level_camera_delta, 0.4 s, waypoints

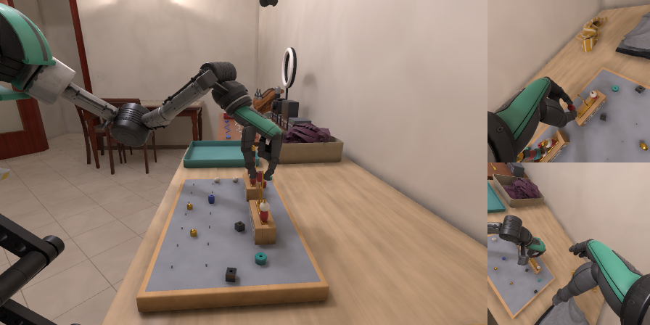R -20 -107 363, 0 100 0, 86 0 50, 96, tips 15 -12 123, 21 106 124, 4 106 125, -13 107 122, -28 104 102. L 37 183 477, -4 99 -15, -96 0 27, 4, tips 15 -33 125, 16 -59 125, 7 -45 63, -10 -42 56, -22 -42 51. Camera 319, 0 32 95, 100 -1 0

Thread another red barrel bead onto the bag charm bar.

R500500500 L500522500500500500496t501490497i501508497m500500501r500500500l500500500
